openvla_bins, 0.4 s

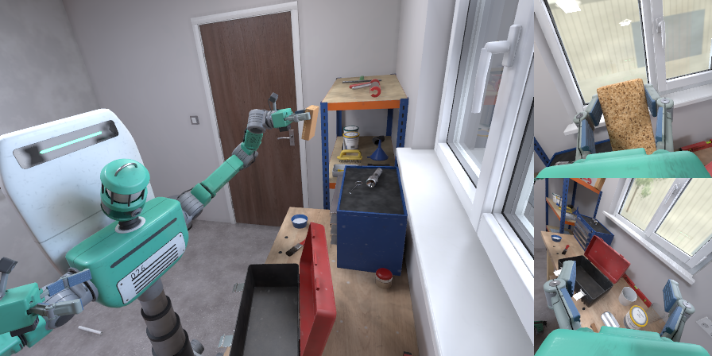R -359 219 579, 90 -17 41, 43 11 -90, 116. L 150 -222 1000, 86 -3 -51, -45 42 -79, 60. Base. Camera 950, -11 -90 -43

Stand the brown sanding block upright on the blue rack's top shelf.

128 128 128 128 128 128 255 141 76 131 121 147 105 111 128 128 128
